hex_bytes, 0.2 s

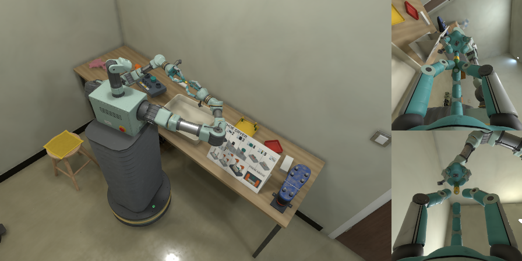R 12 1025 1294, -72 -10 69, -52 -59 -62, 26, tips 0 -21 147, 18 10 147, -18 10 146. L -41 1017 1346, 70 11 -70, 16 -99 1, 7, tips 0 10 146, 11 -6 146, -11 -6 146. Base. Camera 1429, 4 75 66, 100 -5 0

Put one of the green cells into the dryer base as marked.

7FF7F0817800800800D0B8008008008008008008008008008127F97E5800800800EAF8008008008008008008008008007FB7FD800
